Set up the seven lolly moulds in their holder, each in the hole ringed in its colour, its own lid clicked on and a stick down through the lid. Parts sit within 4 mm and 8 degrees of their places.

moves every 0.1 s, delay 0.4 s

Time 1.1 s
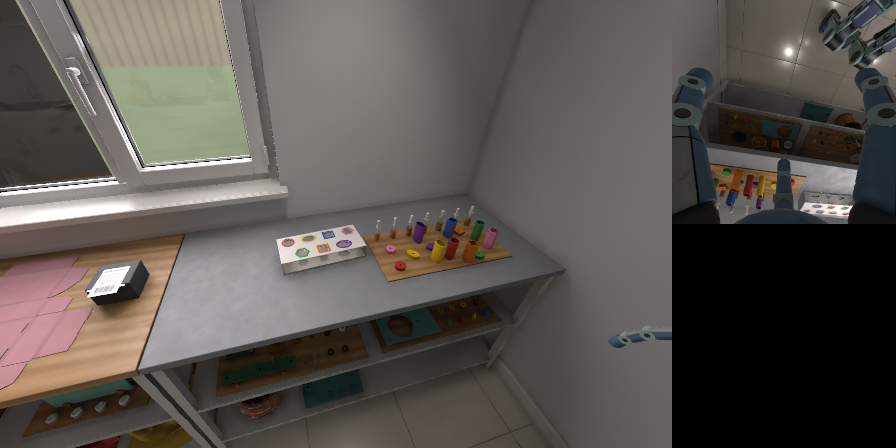C536 R635607294501600500400501504142t500418647i571541647m429541647e566515249

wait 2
R500501500e501497501
Re502494501
Re503491502
Re504489502
Re505486503
R500501500e506484504
Re507482504
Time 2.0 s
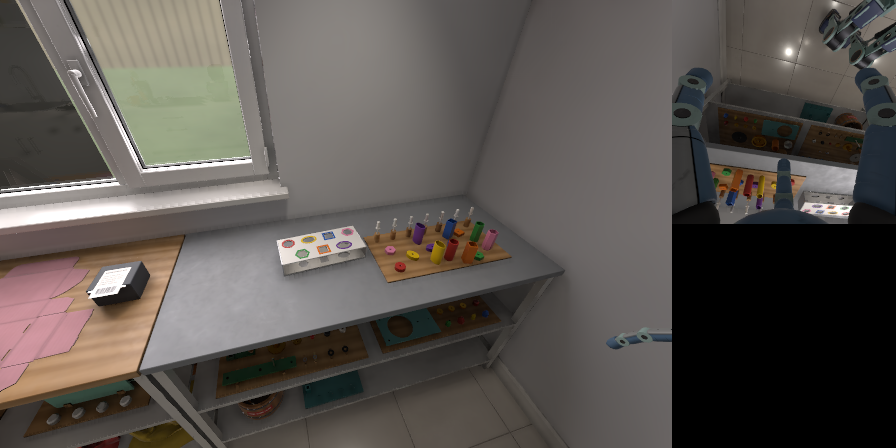C536 R635608295501600500400501504142t500418647i571541647m429541647e567515250

Re508481505
Re509480506
Re509480506
R500500499e510480506
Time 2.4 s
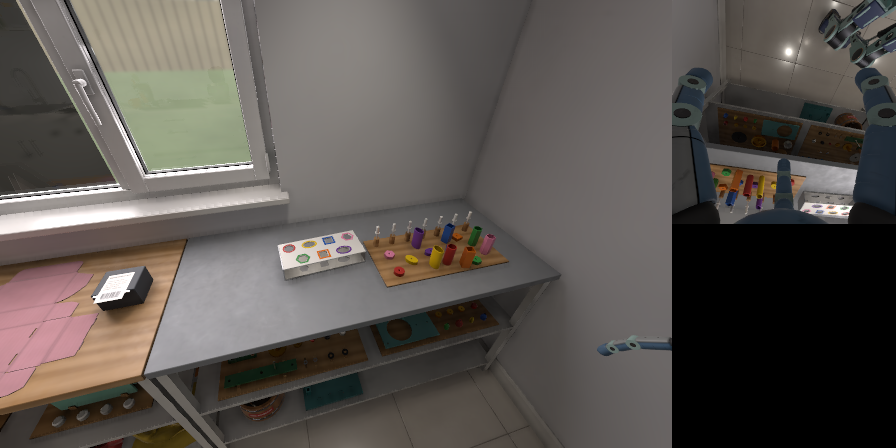C536 R635615295501600500400501504142t500418647i571541647m429541647e569517251

Re510480506
Re510482506
R499500500e509485505
Re507487504
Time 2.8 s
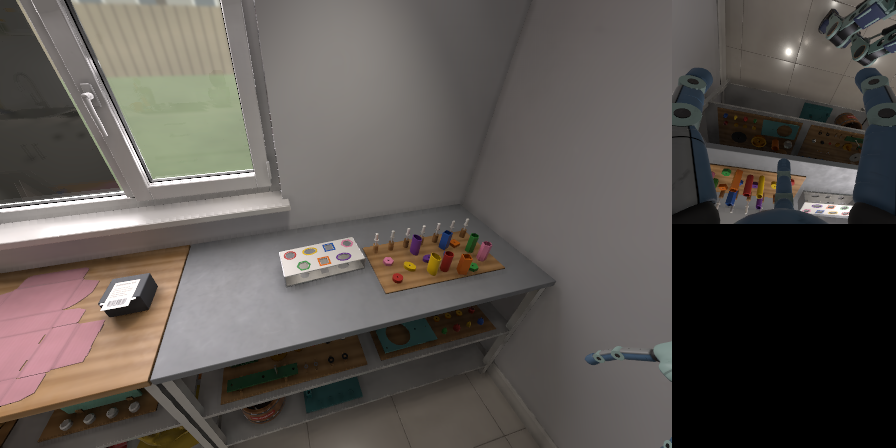C536 R635625295501600500400501504142t500418647i571541647m429541647e573518254

Re506490503
R500499500
hold
hold
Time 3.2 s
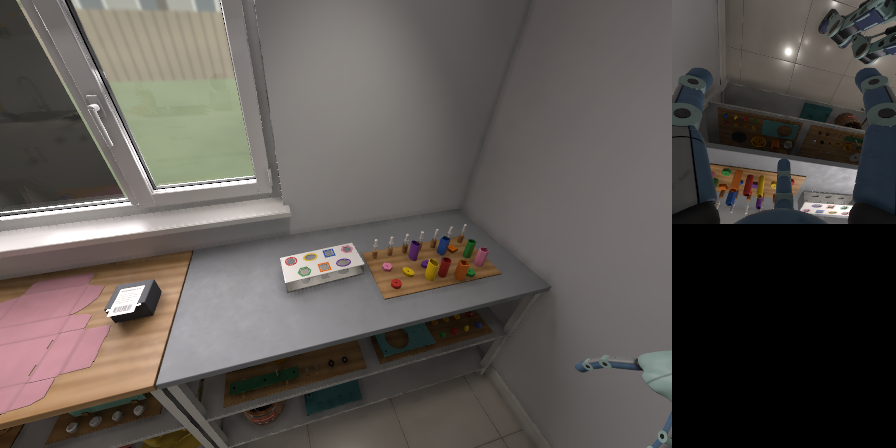C536 R635633296501600500400501504142t500418647i571541647m429541647e577519257

hold
R500499501
hold
hold
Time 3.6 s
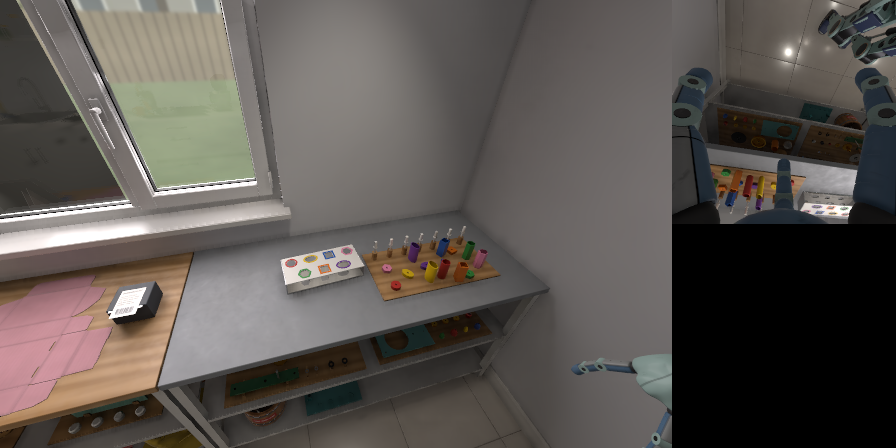C536 R635635296501600500400501503142t500418647i571541647m429541647e579518258

B503499501
B511496505
B522493511
B532490516
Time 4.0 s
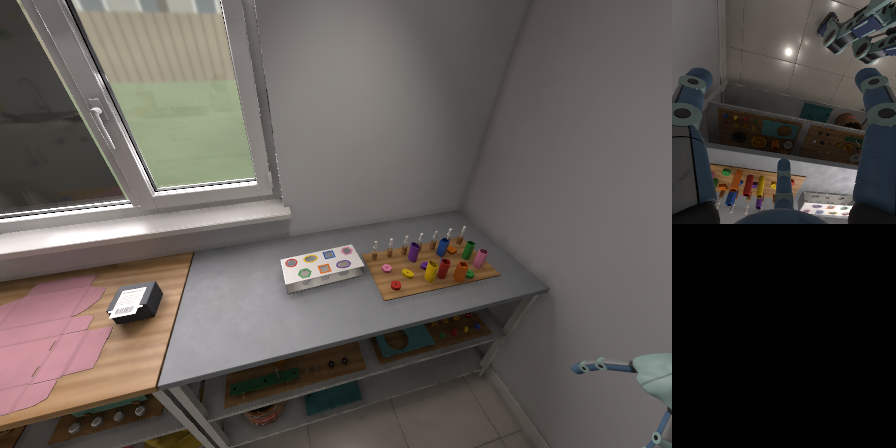C536 R635635296501600500400501504142t500418647i571541647m429541647e579518258

B542487520
B550484524
B556483527
B561482530
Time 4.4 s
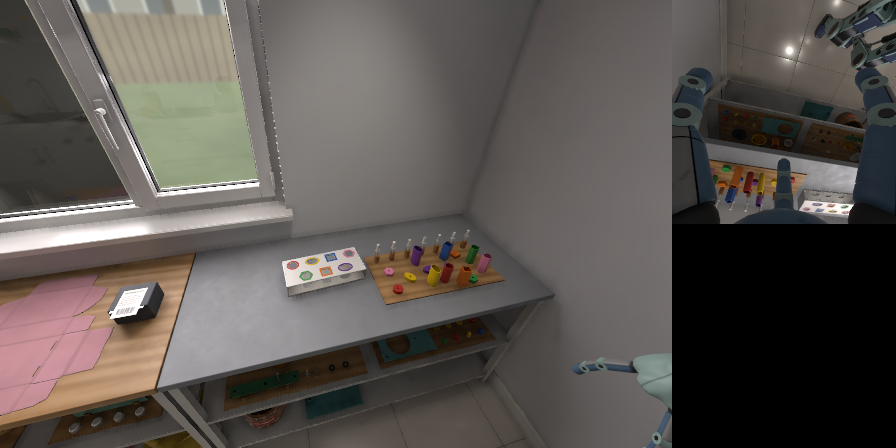C535 R635635297501600501400501504142t500418647i571541647m429541647e579518260

B563481531
B563481531
B561482530
B557483528
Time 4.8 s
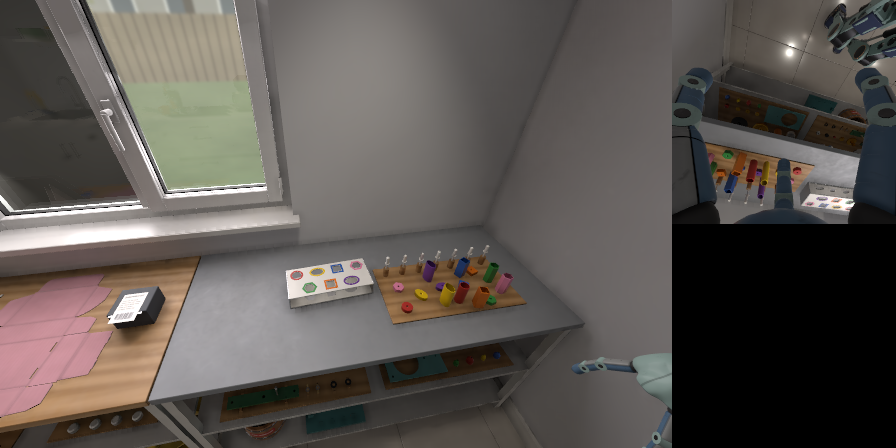C536 R635635296501600500400501504142t500418647i571541647m429541647e578518255

B552484525
B546486523
B537488519
B527491513
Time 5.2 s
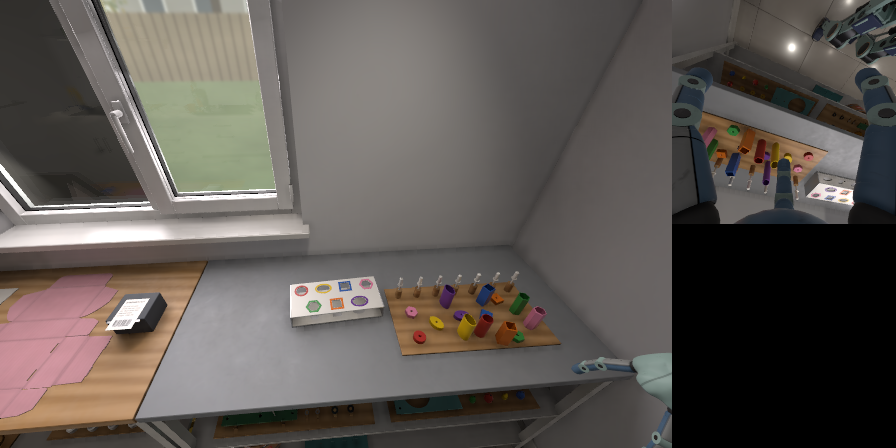C536 R635635296501600500400501504142t500418647i571541647m429541647e577518255

B516495508
hold
hold
hold
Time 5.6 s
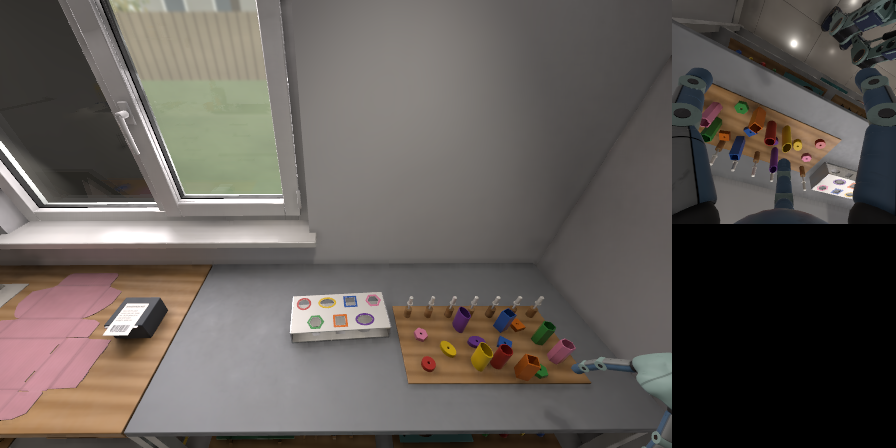C536 R635635296501600500400501504142t500418647i571541647m429541647e578518256

hold
hold
hold
hold
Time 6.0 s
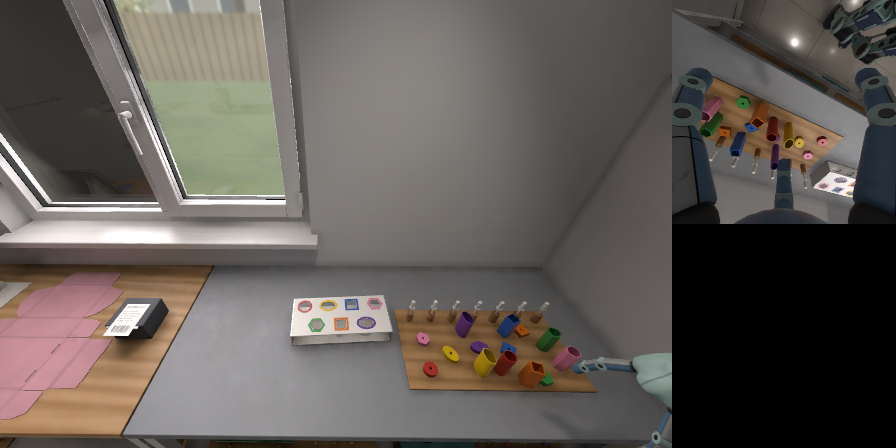C536 R635635296501600500400501504142t500418647i571541647m429541647e579518259

R500500500t500501500i499500500m501500500
R499501503t500512500i490494500m510494500
R497502508i490494500
R494505514500501500500t500510499i491495499m509495499
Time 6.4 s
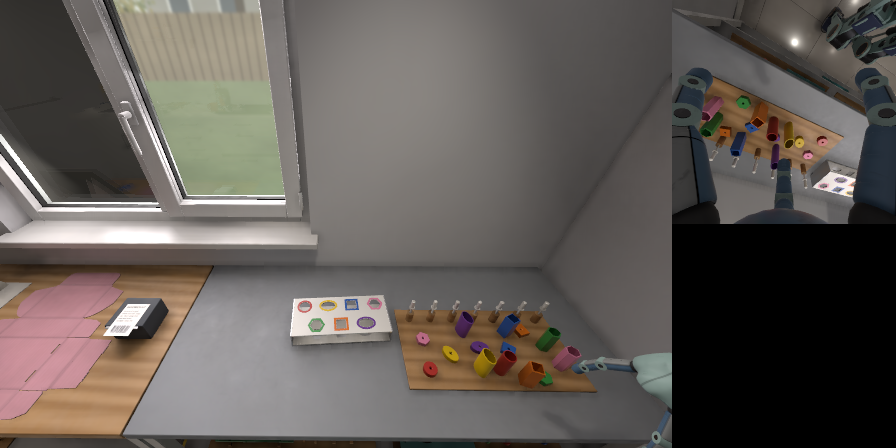C536 R635635296501600500400501504142t500418647i571541647m429541647e579518258

R492507521500503500500t500507499i491495499m509495499
R490509528500506500500t500506500i490494500m510494500
R487511533500509500500t500505500i490494500m510494500
R485512536500512500500t500506500i489494500m511494500
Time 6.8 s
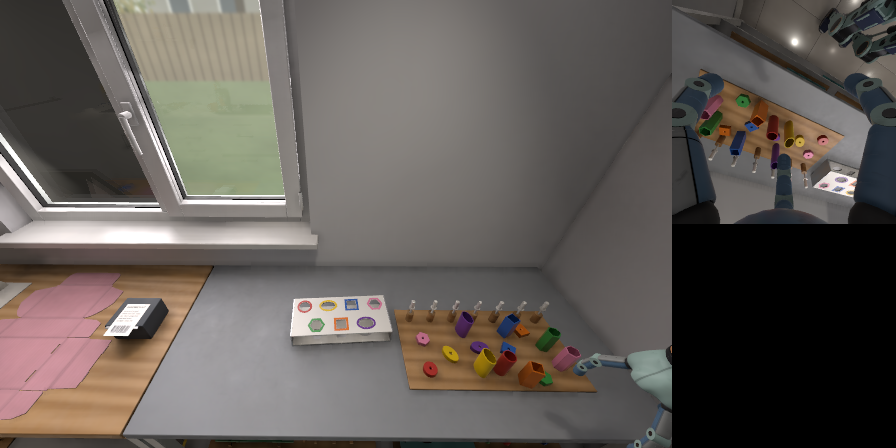C536 R634636299501600500400501504125t500429647i561535647m439535647e579518259

R485513538501513500500t500507500i490494500m510494500
R485514538501513500500t500508500i490494500m510494500
R485514538500513500500t500509500i491495500m509495500
R484514539500514500500t500509500i496498500m504498500
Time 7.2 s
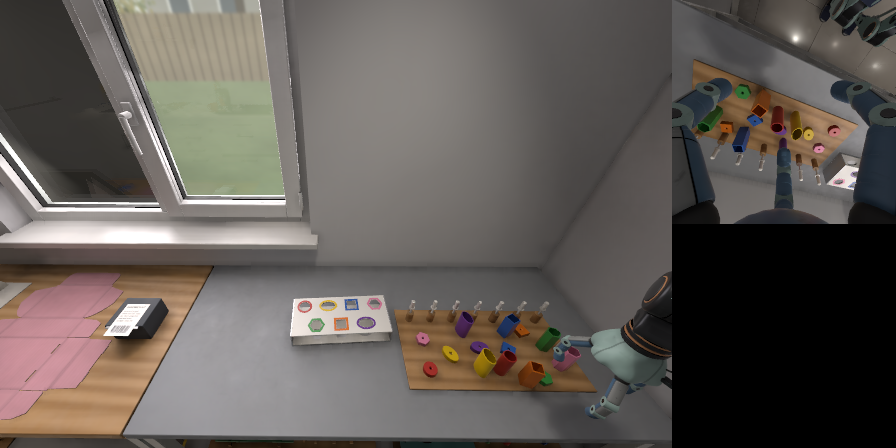C536 R629640311501600499401501514102t500437647i550529647m450529647e580521265

R484514539501514500500t500509500i497498500m504498500
R485514537501513500500t500502500i499499500m501499500
R485515537501513501500t500508499i487492497m513492497
R485516538501513501500t500505500i499499500m501499500
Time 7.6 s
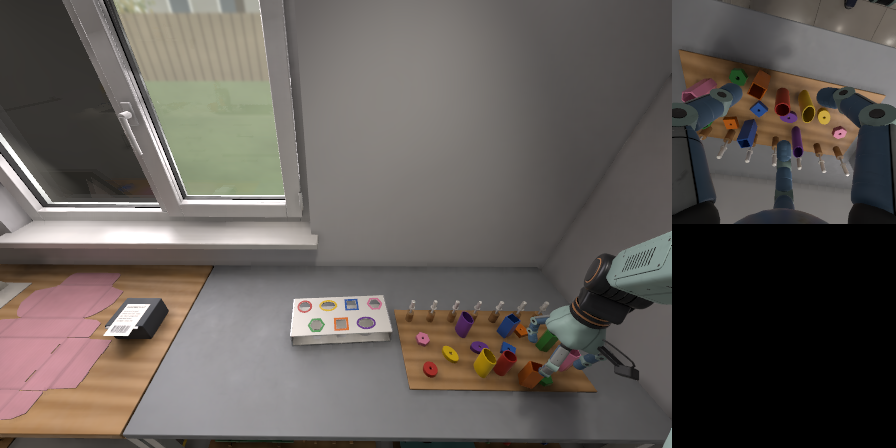C536 R623646328501600499406501534078t500448646i538522647m462522647e581526275

R486516538501513500500t500505500
R485516538501513500500i505503501m495503501
R485516537501513500500
R486517535500512500500
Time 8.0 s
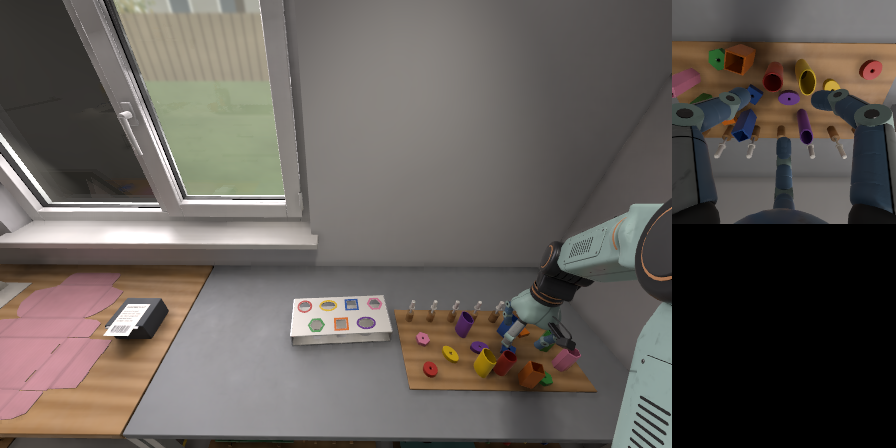C536 R616652345500600499415501552061t500456646i531518645m469518645e581533286

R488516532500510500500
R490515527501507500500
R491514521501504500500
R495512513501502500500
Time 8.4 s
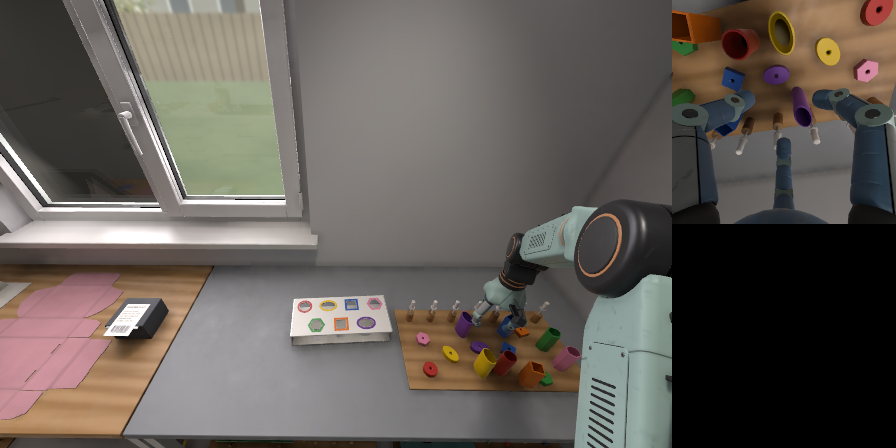C536 R609659361500600500427501568066t500459646i535520646m465520646e580543297

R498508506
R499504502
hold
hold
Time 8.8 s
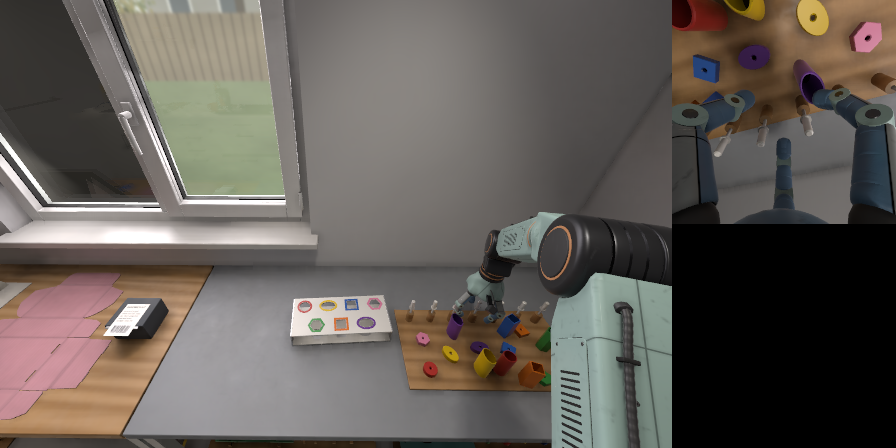C536 R605666372500600499434501575066t500459646i535520646m465520646e579552306

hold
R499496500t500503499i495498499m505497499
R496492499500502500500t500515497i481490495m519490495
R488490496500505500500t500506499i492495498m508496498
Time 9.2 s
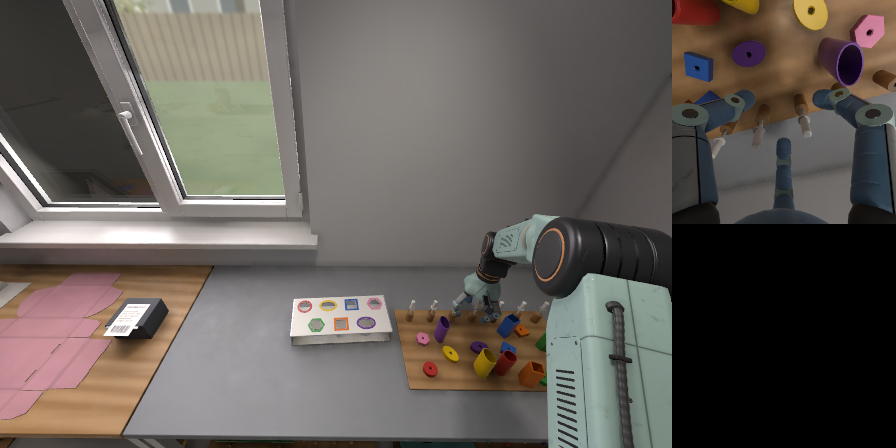C536 R604667373500600500434500575066t500459646i535520646m465520646e579554307

R480491494500507500500t500517496i481489493m519489493
R472495492500510500500t500493502i509505503m490505503
R467501491500512500500
R470507492500512500500
R476511494499510500500
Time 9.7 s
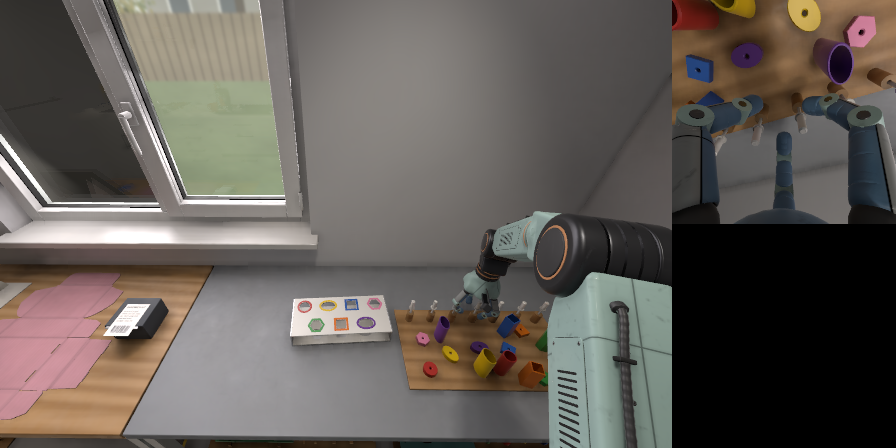C536 R602665372500600500436500577041t500469644i524514644m477514644e577552306

R486512496
R495510498500502501500
R499505500
R500502500
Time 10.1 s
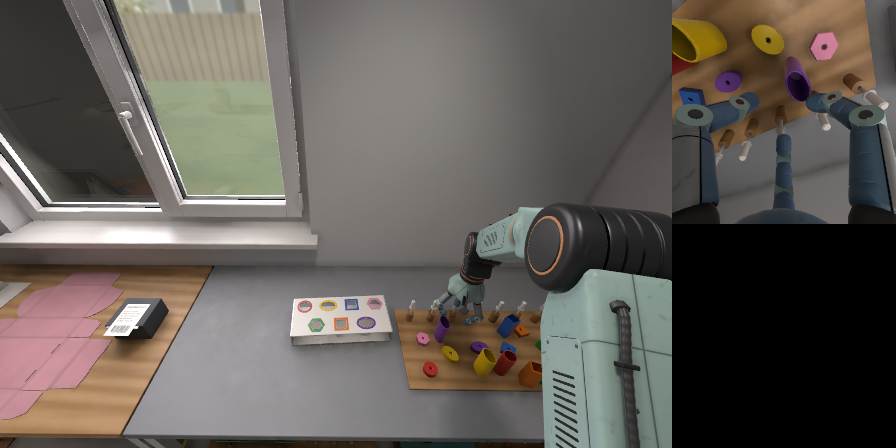C536 R590665369501600501450500586056t500463646i531518646m469518646e571547304

hold
hold
R500504500500498500500t500505500i496498500m504498500
R500509499500497500500
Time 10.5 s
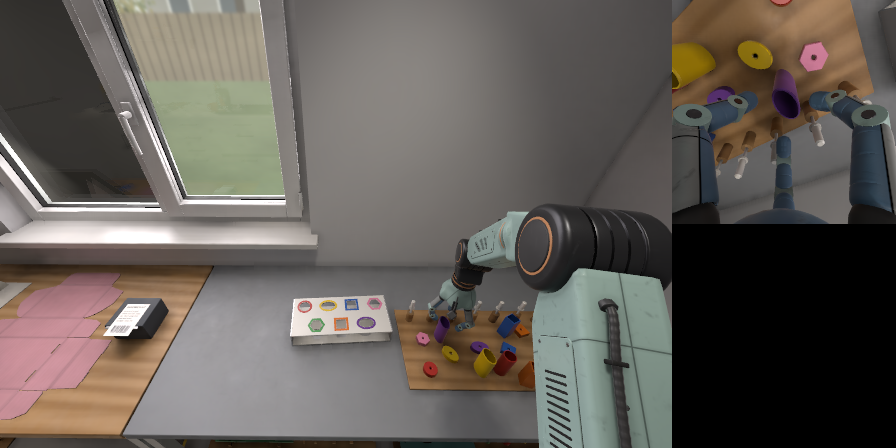C536 R586669368500600500454500589060t500462646i532519647m467519647e570548305

R500514500t500505500i496497500m504498500
R500516500t500505500i496497500m504498500
R500514500t500505500i496498500m504498500
R500509500t500505500i496498500m504498500
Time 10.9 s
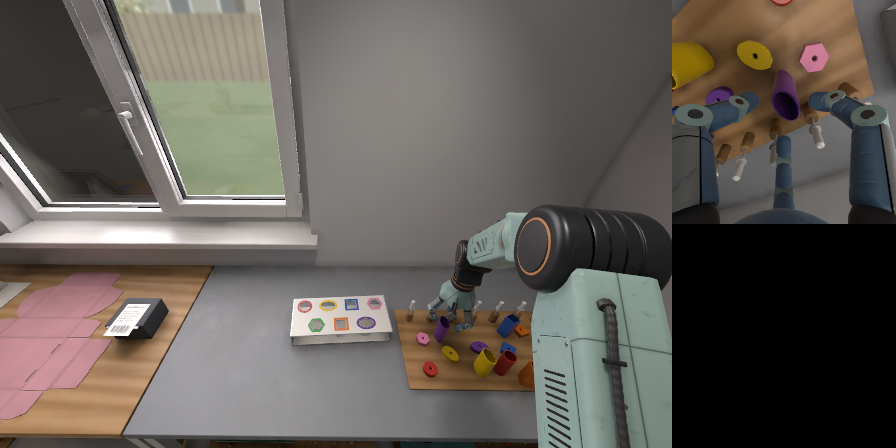C536 R586670368500600500453500588055t500464646i531518647m469518647e570549305

R500504500t500505500i496498500m504498500
Rt500504500i496498500m504498500
Rt500504500i496498500m504498500
Rt500504500i496498500m504497500
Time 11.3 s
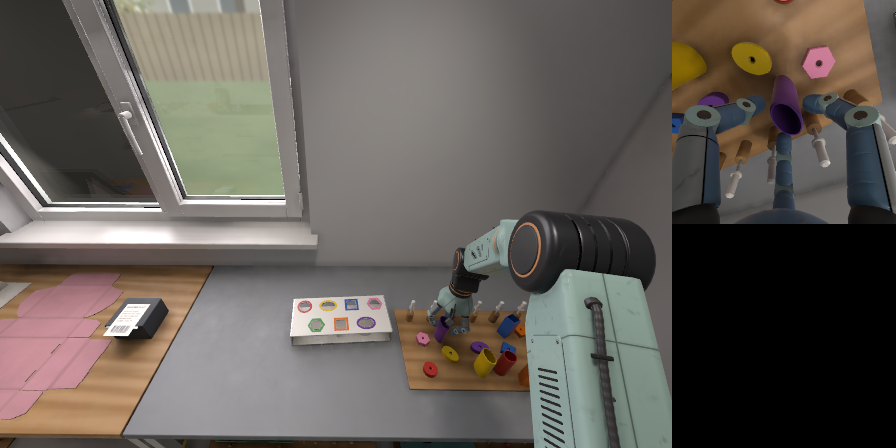C536 R586676367500600500452500588044t500471646i526515647m473515647e570552308

Rt500504500i496497500m504497500
Rt500501500i499499500m501500500
Rt500503499i495497498m505498498
Rt500506497i491495495m509496496
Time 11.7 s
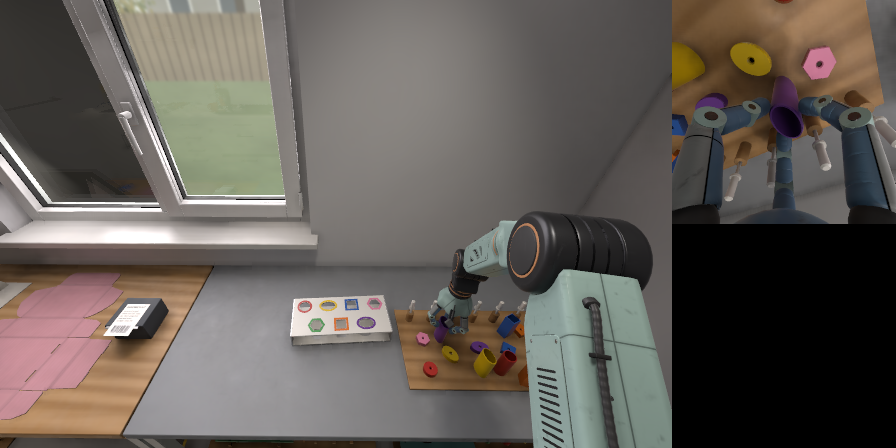C536 R586677367500600500452500588034t500476646i521513647m478513647e571553308

R500499500t500508496i489494494m511494495
R499494500i490494495m510495496
R497488500500501500500
R491481501500506500500i490494496
R485477501500511500500
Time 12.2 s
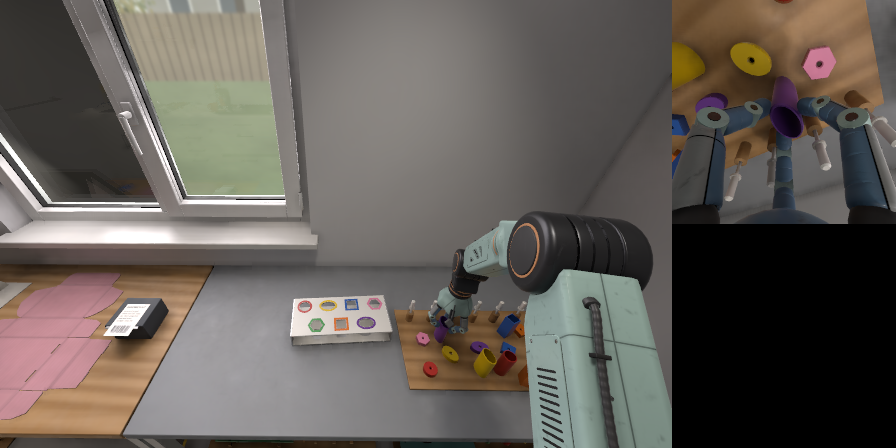C536 R586677367500600500452500588030t500478646i520512647m479512646e571553308

R481479501500515500500
R480482500499518500500
R479484501499519500500
R478486502500519500500
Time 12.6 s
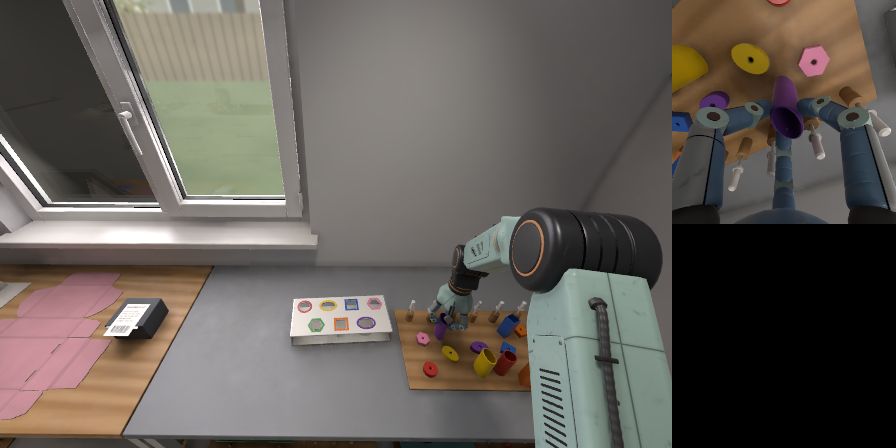C536 R584672368500600500455500590029t500479646i520512646m480511646e569550306

R476488501500519500500
R476489501500519500500
R476489501500518500500
R475490501500518500500
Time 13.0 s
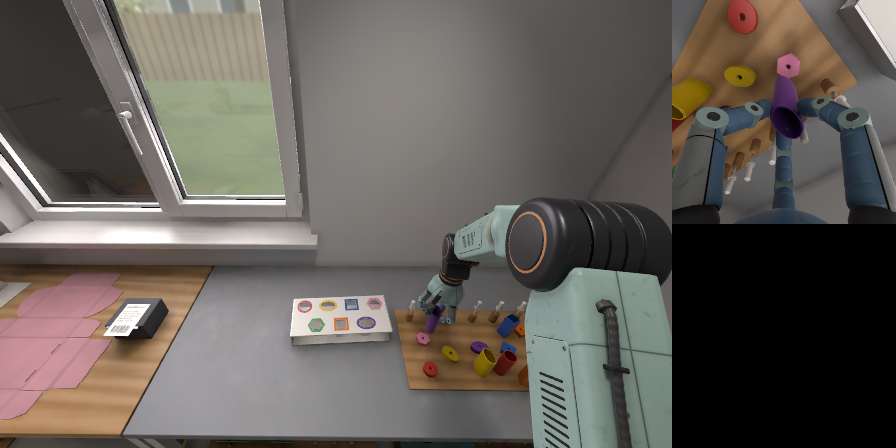C536 R575663368500600500480500598029t500479646i520512646m480511646e564544303

R475492501500519501500
R474492501500519501500
R474492501500519500500
R475494502500519500500
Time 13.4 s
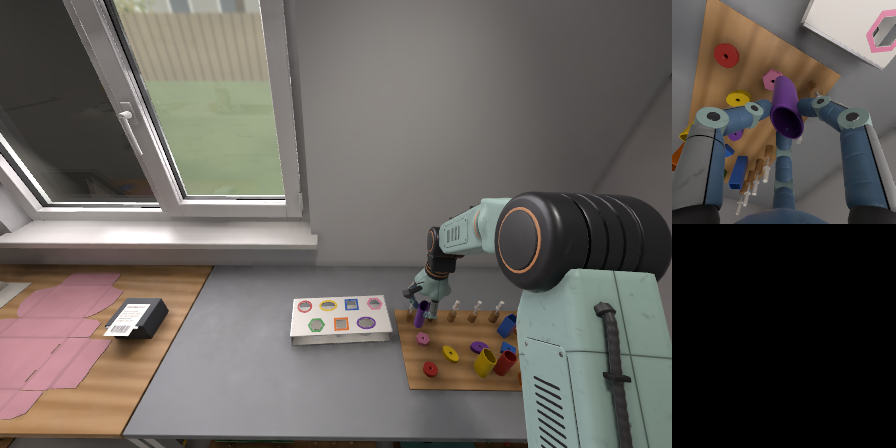C536 R565658368500600501508499600029t500479646i520512646m480511646e559541301

R474495502500519501500t500506498m510497496
R474496501500518501500
R474496501500518500500
R474497501500519500500
